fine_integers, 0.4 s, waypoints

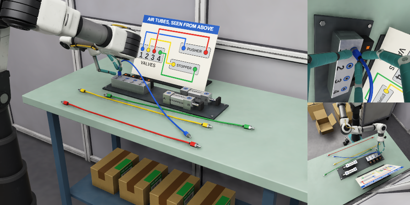R 649 -74 89, 53 -27 -81, 73 -35 59, 19, tips 0 -20 199, 12 7 199, -12 6 199. Base. Camera -763 -1052 759, 78 44 -44, 48 -88 -3
64900,-7360,8911,21734,13621,4376,1868,0,-2040,19891,1158,659,19904,-1190,638,19949,0,0,0

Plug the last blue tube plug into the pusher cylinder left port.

59811,-8110,13194,21384,15194,3617,1883,0,-2035,19893,1154,644,19908,-1208,667,19913,5,17,0
